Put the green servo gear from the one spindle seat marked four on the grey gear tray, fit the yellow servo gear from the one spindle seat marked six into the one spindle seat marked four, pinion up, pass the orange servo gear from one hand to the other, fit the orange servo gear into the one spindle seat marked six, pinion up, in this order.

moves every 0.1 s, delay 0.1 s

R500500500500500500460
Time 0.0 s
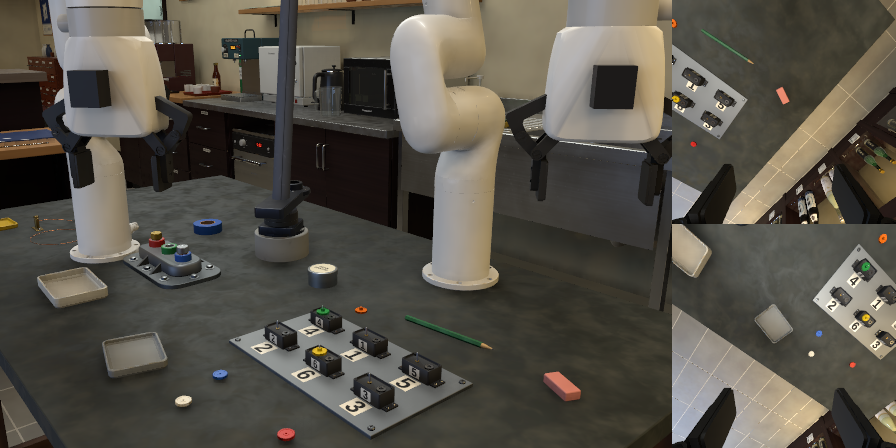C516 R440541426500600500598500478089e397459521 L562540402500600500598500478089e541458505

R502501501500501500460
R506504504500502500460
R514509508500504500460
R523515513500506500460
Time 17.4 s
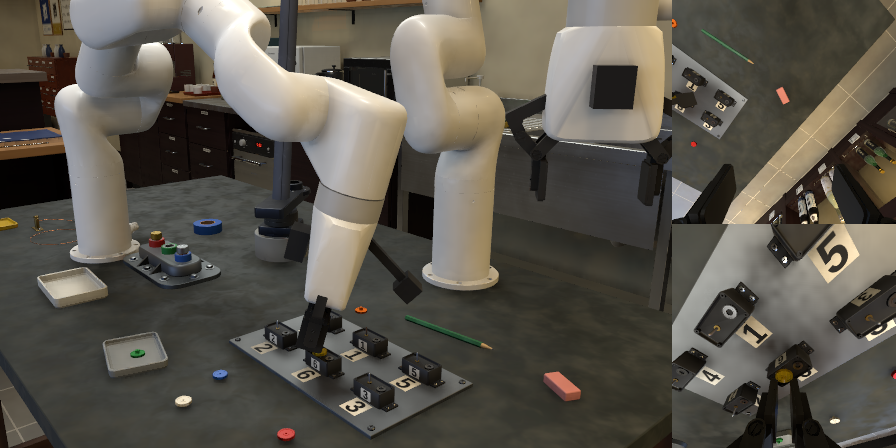C516 R492588427474597502491500400012e433492493 L562540402500600500598500478089e541458505

hold
hold
R500500500500500500488
hold
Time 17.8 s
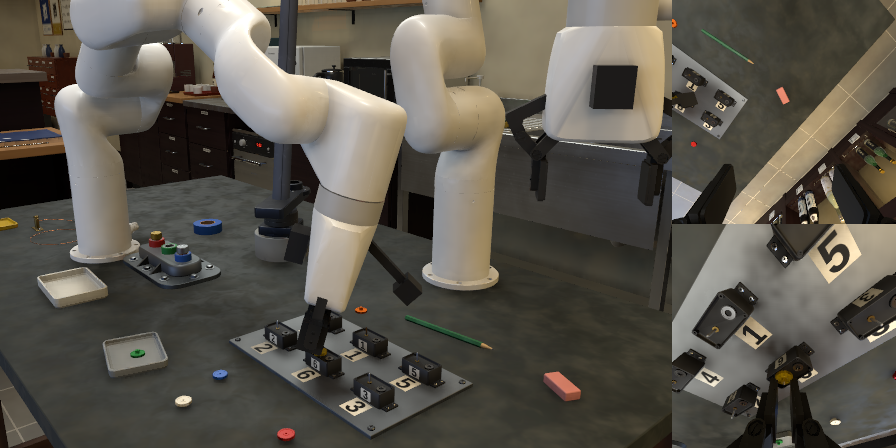C516 R492588427474597502491500400012e433492493 L562540402500600500598500478089e541458505

hold
hold
hold
hold
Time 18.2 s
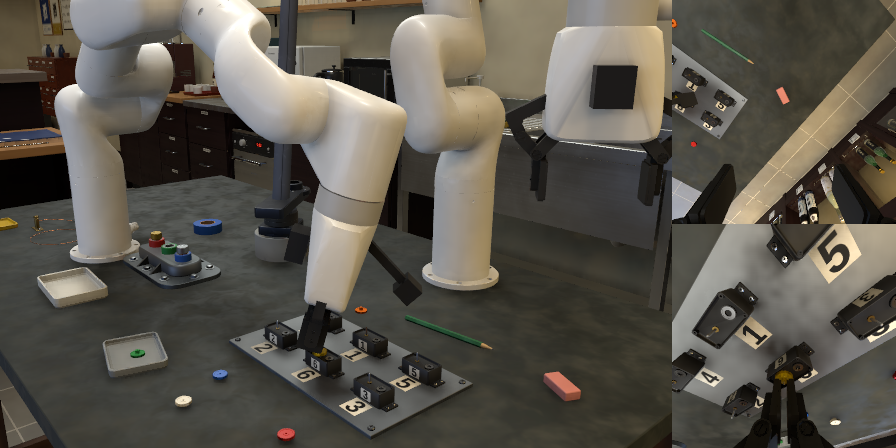C516 R492588427474597502491500400005e433492493 L562540402500600500598500478089e541458505

hold
hold
R500498500
R500495500
R500493500
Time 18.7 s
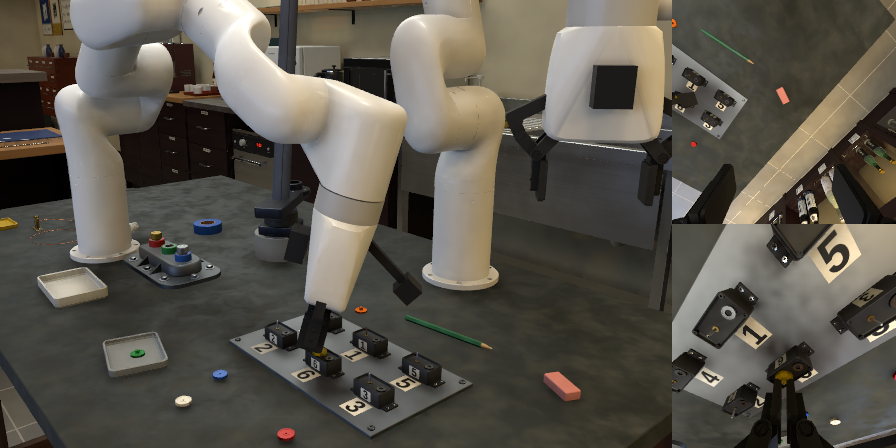C516 R492588427474597502491500400005e433492493 L562540402500600500598500478089e541458505

R500492500
R500491500
R500489501
R500489504500501500500
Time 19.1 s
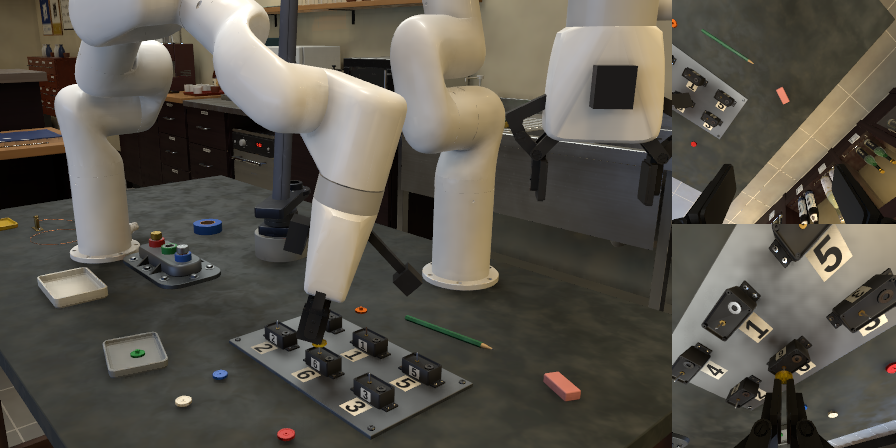C516 R492585427474597502491500400005e432491493 L562540402500600500598500478089e541458505

R500490511500502500500
R501493527500505500500
R501496542500507500500
R501498554500509500500
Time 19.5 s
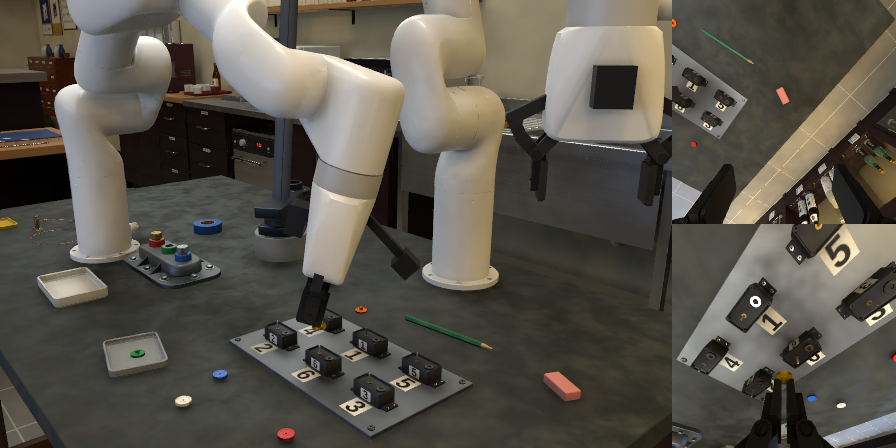C516 R492581433475597503486500401004e431487496 L562540402500600500598500478089e541458505

R499500556500510500500
R499501548501509500500
R500503537501507500500
R499508520
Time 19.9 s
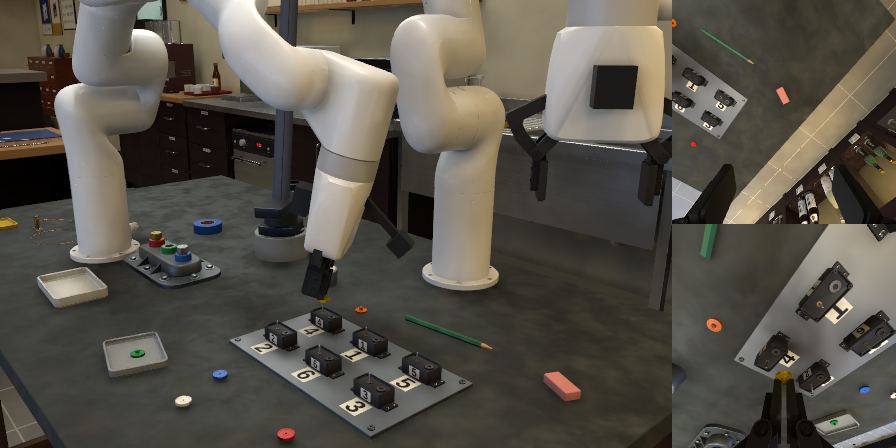C516 R492581453475597506475500403004e428478504 L562540402500600500598500478089e541458505

R500511511500502500500
R501508503
hold
hold
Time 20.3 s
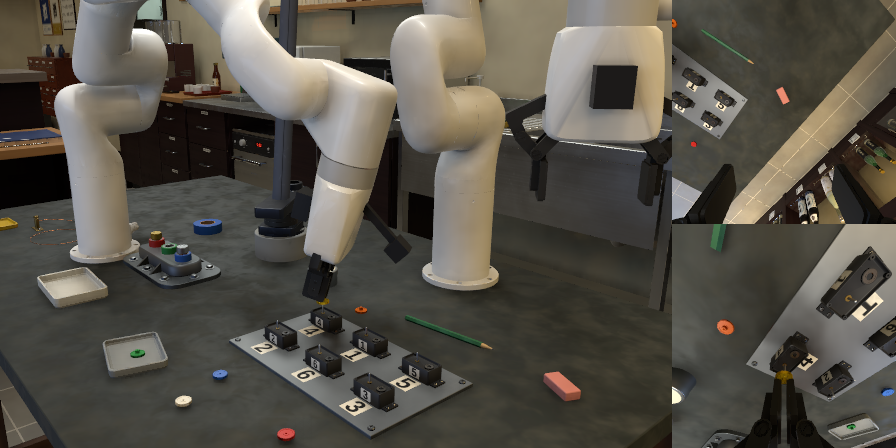C516 R492584457475597507472500404004e428477505 L562540402500600500598500478089e541458505

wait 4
R500501500
R500503499
hold
hold
hold
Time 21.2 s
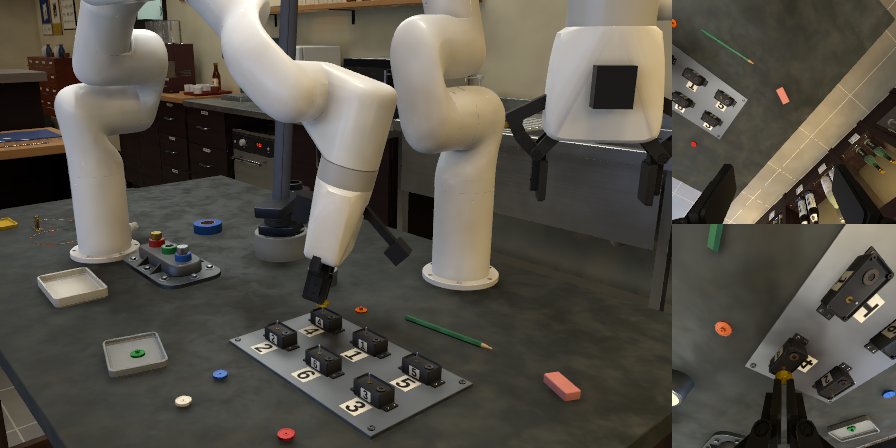C516 R492585457475597507472500404004e428477505 L562540402500600500598500478089e541458505

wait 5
R500500501
hold
hold
hold
R500501500
hold
R500502500
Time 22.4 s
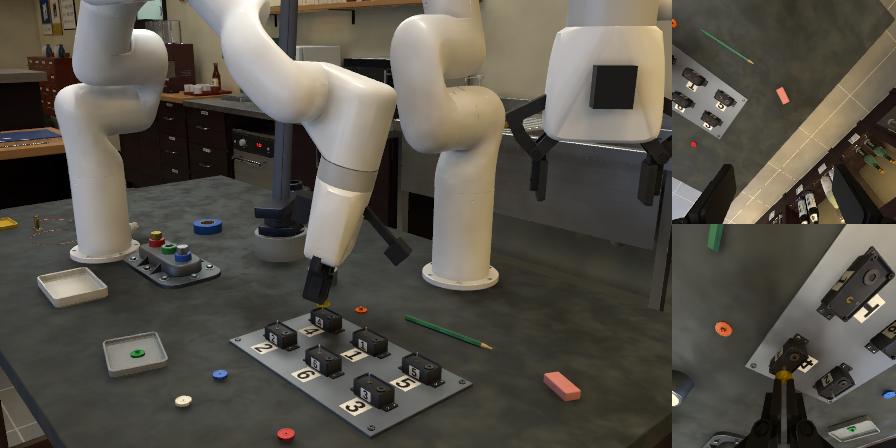C516 R492585457475597507472500404004e428477505 L562540402500600500598500478089e541458505

R500502500
R500502500
R500503500
R500504500
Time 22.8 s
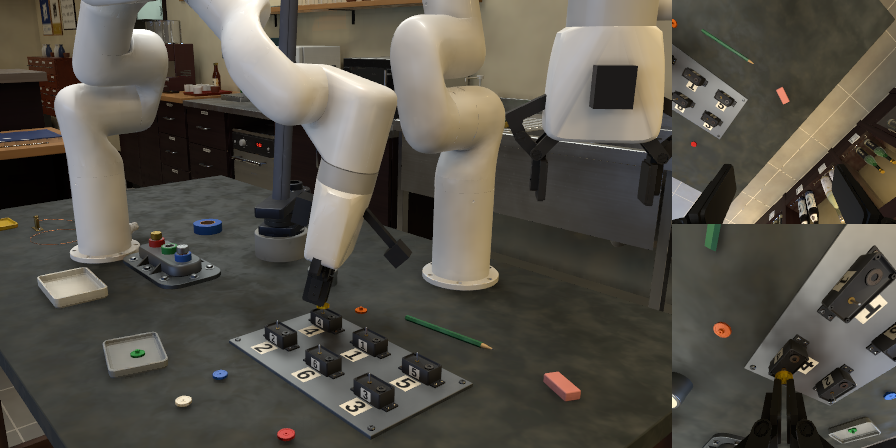C516 R492586457475597507472500404004e428477505 L562540402500600500598500478089e541458505

R500505500
R500505500
R500504500
R500503500
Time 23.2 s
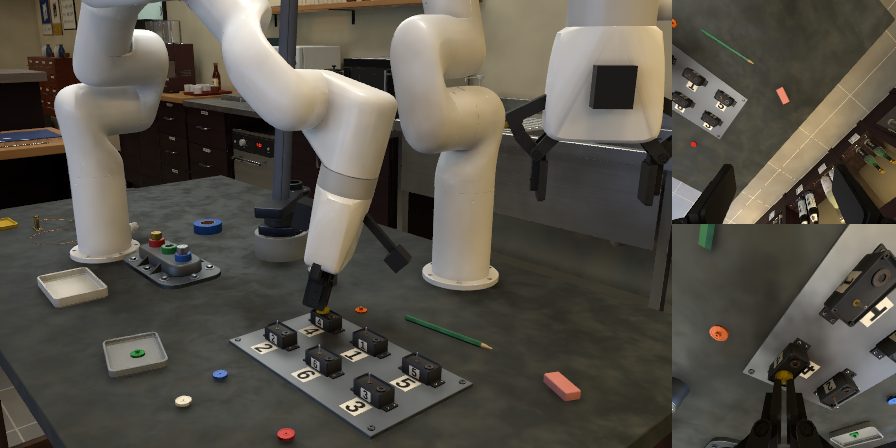C516 R492588457475597507472500404004e428478504 L562540402500600500598500478089e541458505

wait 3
R500500500
hold
R500500500500500500510
R500499500500500500507
hold
hold
R500500500
hold
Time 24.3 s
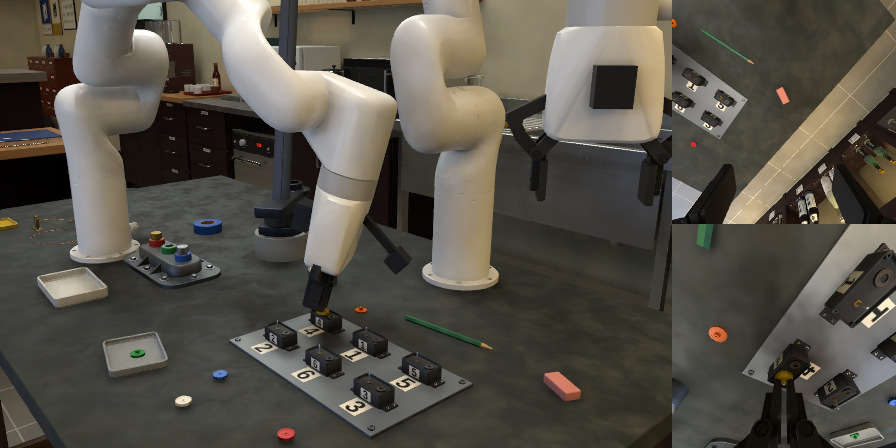C516 R492588457475597507472500404004e429478504 L562540402500600500598500478089e541458505

hold
hold
R500499500
R500495500
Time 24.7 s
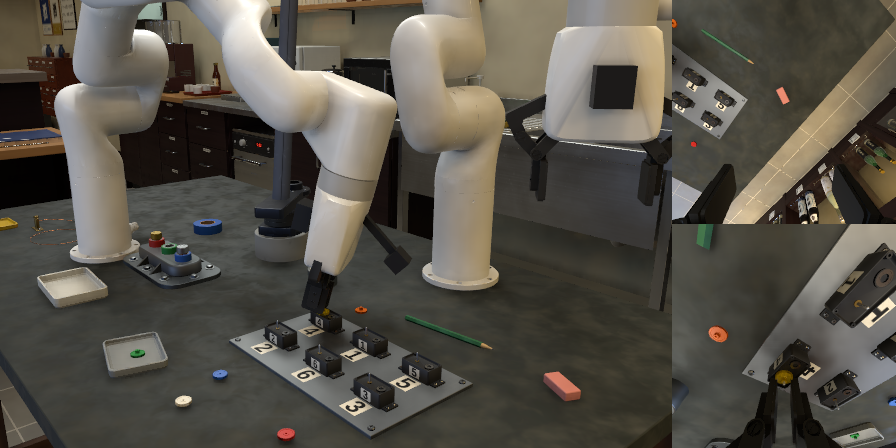C516 R492588457475597507472500404013e429478504 L562540402500600500598500478089e541458505

R501490501500500499513
R505487503499500495500
R510488507497501491500
R514493510496501486500
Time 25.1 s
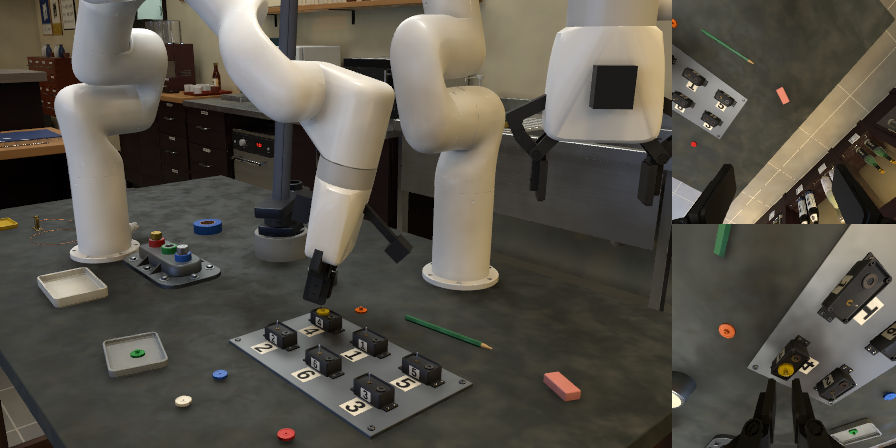C516 R493584457479598506472500404019e427476505 L562540402500600500598500478089e541458505

R518496513495501482500
R518500513495501480500
R520500514494501479500
R520500513494501479500
